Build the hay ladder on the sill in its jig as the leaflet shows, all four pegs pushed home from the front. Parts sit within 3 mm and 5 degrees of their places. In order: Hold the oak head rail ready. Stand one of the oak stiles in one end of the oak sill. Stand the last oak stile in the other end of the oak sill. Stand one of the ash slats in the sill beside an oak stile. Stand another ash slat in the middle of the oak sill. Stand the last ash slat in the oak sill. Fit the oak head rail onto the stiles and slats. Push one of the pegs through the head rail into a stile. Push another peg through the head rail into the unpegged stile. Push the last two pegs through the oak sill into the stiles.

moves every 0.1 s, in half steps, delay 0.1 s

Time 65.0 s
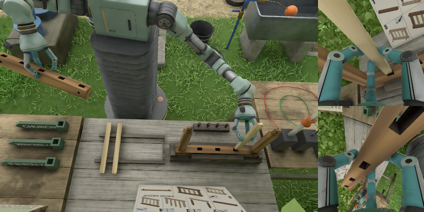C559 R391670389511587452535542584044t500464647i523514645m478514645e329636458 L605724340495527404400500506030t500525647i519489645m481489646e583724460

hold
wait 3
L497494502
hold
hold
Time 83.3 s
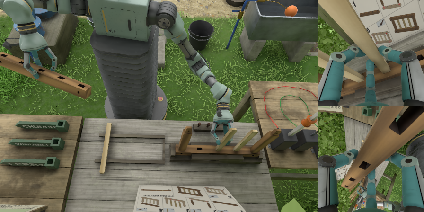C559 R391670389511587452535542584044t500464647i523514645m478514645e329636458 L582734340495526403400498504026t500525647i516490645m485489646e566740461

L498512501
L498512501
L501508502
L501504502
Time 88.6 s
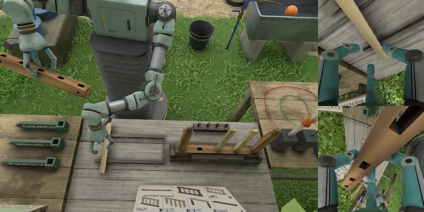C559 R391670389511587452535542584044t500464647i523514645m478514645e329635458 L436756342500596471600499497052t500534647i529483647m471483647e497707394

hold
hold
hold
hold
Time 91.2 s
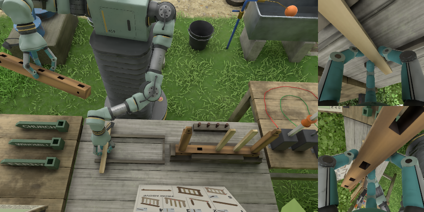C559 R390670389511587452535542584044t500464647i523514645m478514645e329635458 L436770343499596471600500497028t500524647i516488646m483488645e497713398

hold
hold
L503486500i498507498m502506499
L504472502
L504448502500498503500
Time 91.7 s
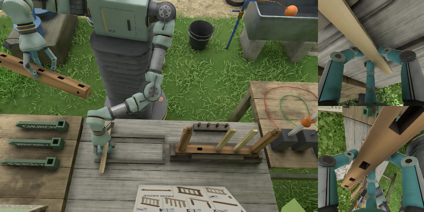C559 R390670389511587452535542584044t500464647i523514645m478514645e329635458 L436769342499596471600500497028t500524647i517489646m483489646e497713397

L505430504500492507500i495504497m505504497
L515418504501478522500
L525416504499462537500
L536420506501448553500
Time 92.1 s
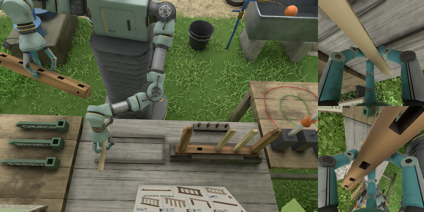C559 R390670389511587452535542584044t500464647i523514645m478514645e329635458 L437759343495596471600507504026t500524647i516489645m484488645e500711396

L543422506502438565500t500492497m502505499
L553426509503432569500
L564428511502430572500
L579434515501430570500i498505499
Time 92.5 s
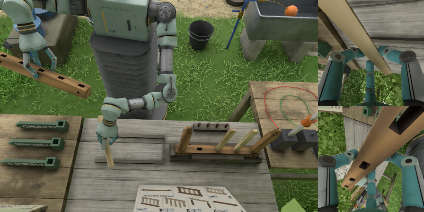C559 R391670389511587452535542584044t500464647i523514645m478514645e329635458 L443747343472590466584540537026t500524647i515489645m484488645e515715397

L595438516501432570500e614556564
L616442518503434569500e617556579
L633446521501436568500m502506498e619554592
L648450522503436567500e621548605
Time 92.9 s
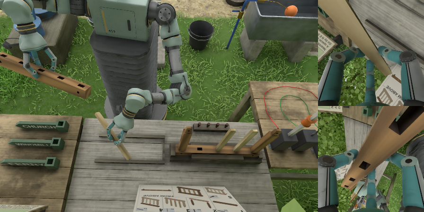C559 R390670389511587452535542584044t500464647i523514645m478514645e329636458 L458736345454575452542565563026t500524647i515489645m484488645e535724406

L655452525501436568500
L658454525501436568500
L657456528500434566500
L655460532503434567500e565538636
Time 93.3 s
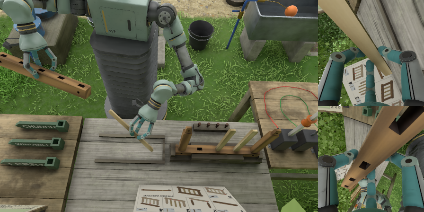C559 R391670389511587452535542584044t500464647i523514645m478514645e329636458 L484728348449557435490571570026t500524647i515489645m484489645e555731425

L654462538501434568500i498506499m501506499e538542640
L654468540503432569500
L652470542501430570500
L654476538503432569500
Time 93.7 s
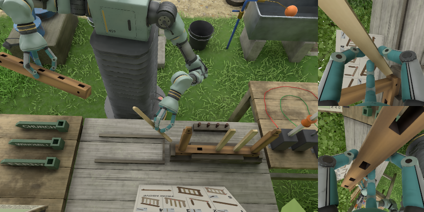C559 R391670389511587452535542584044t500464647i523514645m478514645e329636458 L509722354458540419440555558026t500525647i515489646m484489645e564737448

L656480529501434568500
L658488515502438562500e460532568
L655492500502442558500
L642498485501450550500i497504497m504504498
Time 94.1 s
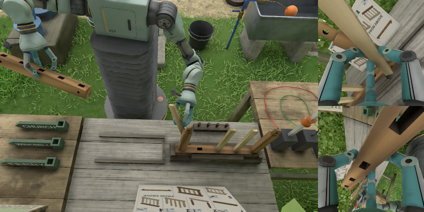C559 R391669389511587451535542584044t500464647i523514645m478514645e329636458 L539718357480529406406521526026t500525647i515489646m484489645e560744468

L624506471502460540500
L594512456501472529500
L567516445501482519500
L540516439
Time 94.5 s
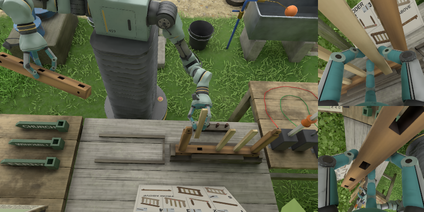C559 R391670389511587452535542584044t500464647i523514645m478514645e329636458 L555720352492527404400503509026t500524647i514489644m484489645e558745466

L524516441
L512514452
L508508467
L503504483
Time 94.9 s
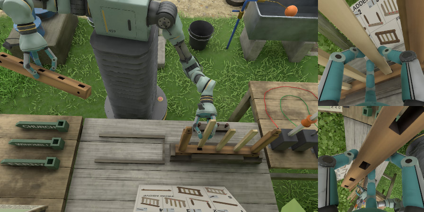C559 R391670389511587452535542584044t500464647i523514645m478514645e329636458 L560723342494527404400500506025t500524647i514489644m484489645e557744458

hold
hold
Li498505499m503505498
hold
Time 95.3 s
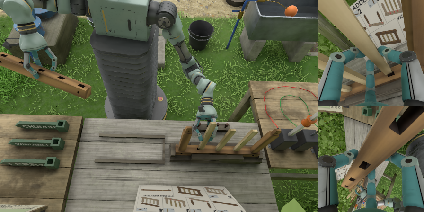C559 R391670389511587452535542584044t500464647i523514645m478514645e329636458 L560724341494527404400500506026t500524647i514489645m484489645e557744457

L501496502
hold
hold
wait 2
L501498502
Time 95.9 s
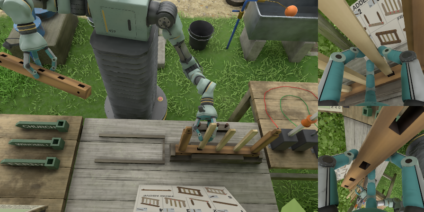C559 R391670389511587452535542584044t500464647i523514645m478514645e329636458 L560724341494527404400500506026t500524647i515489645m484489645e557744457

L500504500498502501500
L500508500500504503500
L501512502
L501512502
L500512503
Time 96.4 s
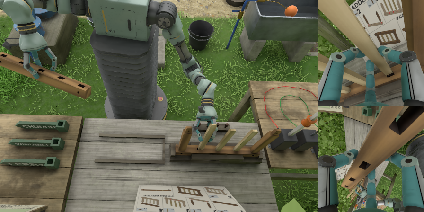C559 R391670389511587452535542584044t500464647i523514645m478514645e329636458 L560725340492527404400499508026t500524647i515489645m484489645e557744457

L500512503
L500512503
L500512503i499506499
L500512503
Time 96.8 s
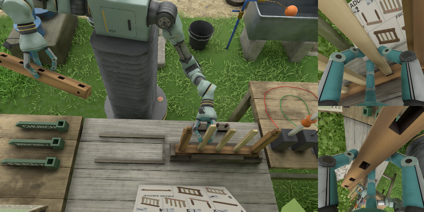C559 R391670389511587452535542584044t500464647i523514645m478514645e329636458 L560727340492527404400499508026t500524647i515489645m484489645e557745458

L501512502
L501512502i496504498m503504498
L501512502
L500512503
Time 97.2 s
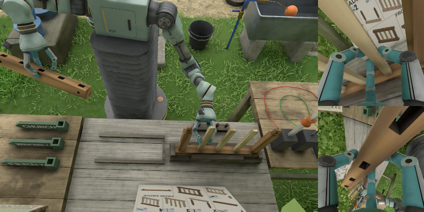C559 R391670389511587452535542584044t500464647i523514645m478514645e329636458 L560730340492527404400499508026t500525647i515489645m485489645e556745459

L500512503
L500512503
L500512503i498505498
L501512502
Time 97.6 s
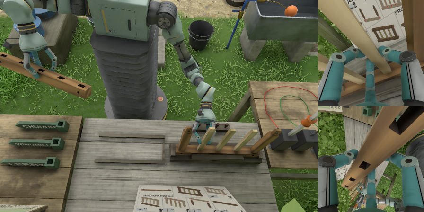C559 R391670389511587452535542584044t500464647i523514645m478514645e329636458 L560732340492527404400499508025t500524647i514488645m485489645e555746460

L501512502
L501512502
L500512503
L501510504
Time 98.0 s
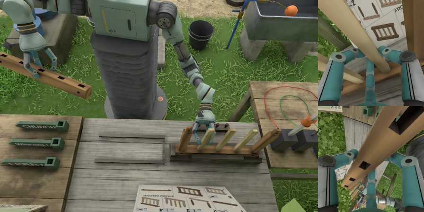C559 R391670389511587452535542584044t500464647i523514645m478514645e329636458 L560735340492527404400499508025t500524647i514489645m485489645e555746461

hold
hold
L501498502
hold
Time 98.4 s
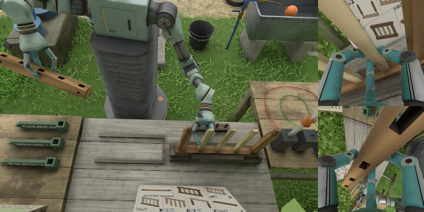C559 R391670389511587452535542584044t500464647i523514645m478514645e329636458 L560737340492527404400499508025t500524647i514489645m485489645e554746462

hold
Lt500493498m502504499
Lt500497499i499502499m501502499
Lt500501500i501500500m499500500
Lt500502500i502499500m498499500
Lt500503500i503498500m497498500
Lt500503499i504498500m496498500
Lt500508499i511495501m490495501
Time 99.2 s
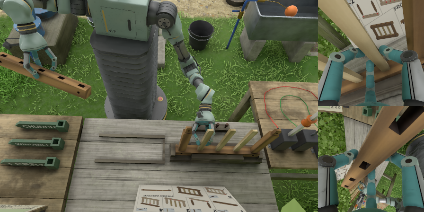C559 R391670389511587452535542584044t500464647i523514645m478514645e329636458 L560737340492527404400499508031t500528647i516487645m483487645e554746462

Lt500506499i511496501m490496501
Lt500504500i509497501m491497501
Li505499501
hold
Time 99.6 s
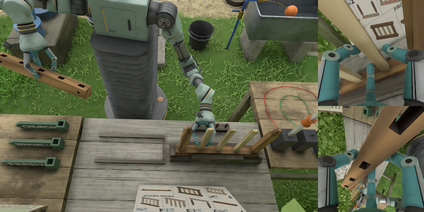C559 R391670389511587452535542584044t500464647i523514645m478514645e329636458 L560737340492527404400499508049t500534646i527483646m473484646e554746462

L501496509i502500500
L500496517i501500500m499500501
L501492536e500504527
L501490556500502500500t500499500e502504545
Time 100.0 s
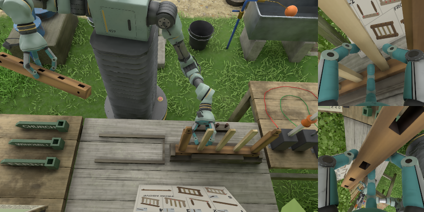C559 R391670389511587452535542584044t500464647i523514645m478514645e329636458 L560736341492527404400499508052t500534647i529483646m471483646e554746462

L495486572499504496500
L487484578499508491500t500498500i498501500m502501500
L468482572499518478500t500497499i496502499m505503498
L448482561498528467500t500499500i499501500m502501500
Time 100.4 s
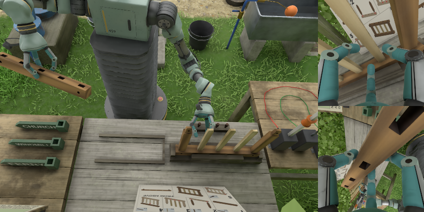C559 R391670389511587452535542584044t500464647i523514645m478514645e329636458 L559735353490527404401502511050t500533646i528484646m471483647e556746475

L420480547499542450500t500499500i499501500m502501500
L401480536498552438500t500496499i495503499m505503499
L388480526498560428500t500496500i496502500m504502500
L385482521497562426500t500496500
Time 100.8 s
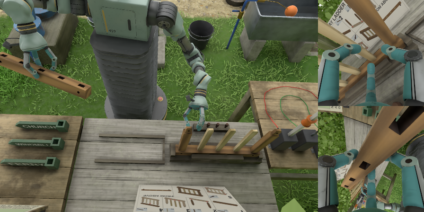C559 R391669389511587452535542584044t500464647i523514645m478514645e329636458 L548732360479530407407525529045t500531646i526485646m474485646e564742479

L388486516498564425500t500497501i498501501m501501501e579438439
L392488513498564425500t500499499i497502499m503502499e574434418
L398492509498566425500t500499500i499500500m501500500e569426397
L403494505498566425500t500498499i497501499m503502499e560422381
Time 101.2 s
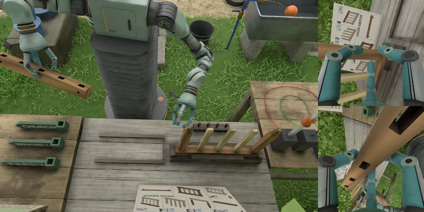C559 R391670389511587452535542584044t500464647i523514645m478514645e329636458 L529730363463542417441559556036t500526646i522487646m477487646e576732472

L408498502498568425500t500495499i494503498m506504498e543422367
L412500501498568425500t500500501i501500501m499500501e519428357
L415500501498568425500e493442355
L418500502498566425500
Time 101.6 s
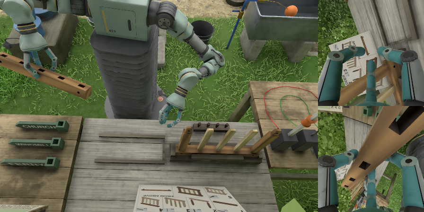C559 R391670389511587452535542584044t500464647i523514645m478514645e329636458 L512731363455559432495574567028t500523645i519489645m481490645e584720451

L417500505498566425500
L420502508499566427500
L424502510499568427500
L428502512499568427500
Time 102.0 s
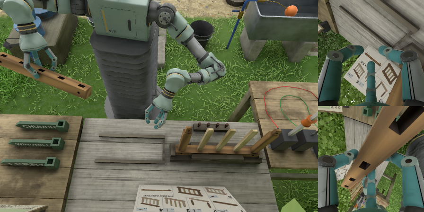C559 R391670389511587452535542584044t500464647i523514645m478514645e329636458 L497733364464578449556562555035t500526647i522487647m478488647e575712423

L432500514499568427500e400464380
L433500516499568427500e393460387
L436500516501566428500e393456397
L440500516500560434500
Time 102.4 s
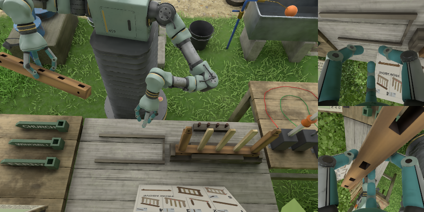C559 R391670389511587452535542584044t500464647i523514645m478514645e329636458 L486734367481590460592530526035t500526647i522487647m478488647e558706404

L453500514499548447500
L468500510499534464500
L484500509501520480500
hold
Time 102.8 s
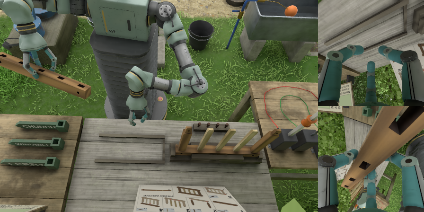C559 R390670389511587452535542584044t500464647i523514645m478514645e329636458 L479734369497593462600503501035t500526647i522487647m478488647e548700396

L500498503500502497500
hold
hold
hold
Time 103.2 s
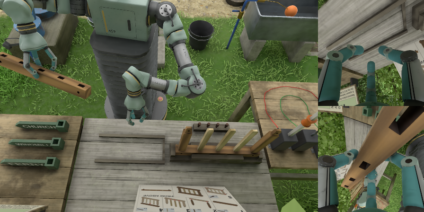C559 R391670389511587451535542584044t500464647i523514645m478514645e329636458 L479735369500593463600499497035t500526647i522487647m478488647e546699394

hold
L502496503
B500504502
B499511505
B498522509
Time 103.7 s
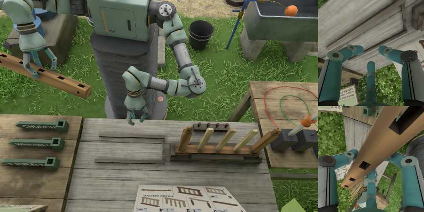C559 R391670389512587452535542584044t500464647i523514645m478514645e329636458 L479734369500593463600499498035t500526647i522487647m478488647e547699394

B497532513
B497542518
B496550522
B495557525
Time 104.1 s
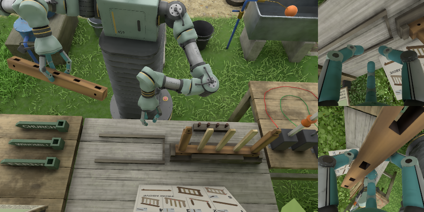C559 R410670385513587452532542585044t500464647i523514645m478514645e343635451 L498734368501593463600499502035t500526647i522487647m478488647e562699397

B494563527
B493568529
B493571530
B493573531
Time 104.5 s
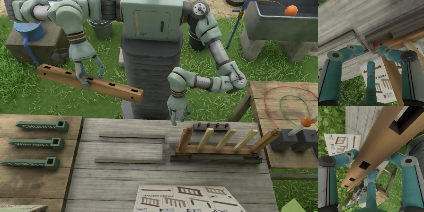C559 R444670379517587453525542587044t500464647i523514645m478514645e371635441 L534734369504593463600499509035t500526647i522487647m478488647e594699402

B493573531
B493572531
B493570530
B494566529
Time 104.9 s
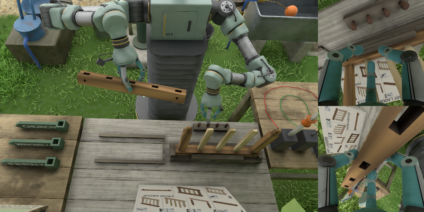C559 R489670375521587455516542589044t500464647i523514645m478514645e413636429 L579735375508593464598500519035t500526647i522487647m478488647e639699414

B494561526
B495554523
B496546520
B497537516
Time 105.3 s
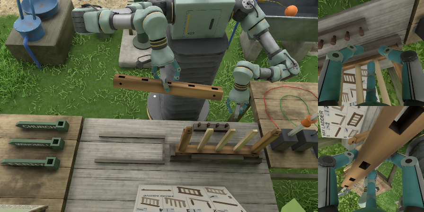C559 R520669376524587457510542590044t500464647i523514645m478514645e441636424 L610735381510593464597500526035t500526647i522487647m478488647e667699424

B498527512
B498517507
B499508504
hold
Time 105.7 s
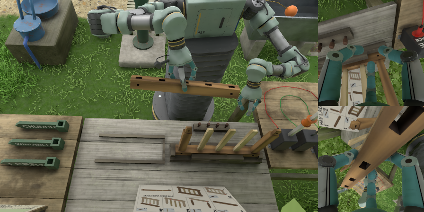C559 R531669376525587457508542590044t500464647i523514645m478514645e450636423 L621735384511593464596500528035t500526647i522487647m478488647e677699429

hold
hold
hold
hold
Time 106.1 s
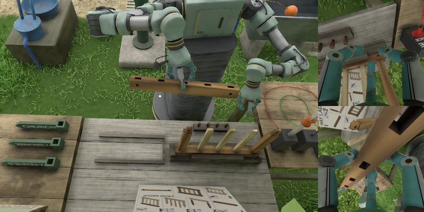C559 R530670376526587457508542590044t500464647i523514645m478514645e450636422 L620734384511593464596499528035t500526647i522487647m478488647e677699429

hold
hold
hold
hold
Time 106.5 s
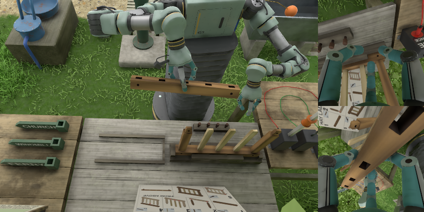C559 R530670376525587457508542590044t500464647i523514645m478514645e450636422 L620734384511593464596499528035t500526647i522487647m478488647e677699429

R509496496502500499500 L494486499501502494500
R524498488504500499500 L485472493500506490500
R546504472512498499500 L462454481496510481500
R568508457516498498500 L438448465489512471500e425404416
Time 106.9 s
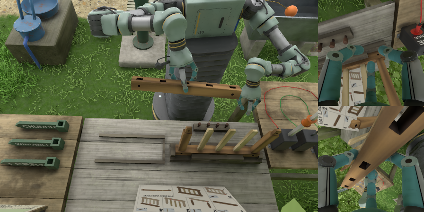C559 R532670375526587459508541591044t500464647i523514645m478514645e451635421 L619732383513592464596496526035t500526647i522487647m478488647e676697427

R586512441523496498500 L410462446474512467500e395406408
R597512433525496497500 L394482430461512466500
R602514430527496496500 L383512429458518471500e368490439
R605512430527498496500 L383530436463524475500e376532460
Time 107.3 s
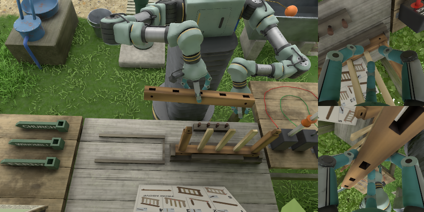C559 R546673365527592471507528596044t500464647i523514645m478514645e464634411 L605727373527583450596482522035t500526647i522487647m478488647e661682413

R606514432527498496500 L390538456473534480500
R606514432525498497500 L399538476483544483500
R600516437522496497500 L411530499493554490500
R592516442519498496500 L418526516500562497500
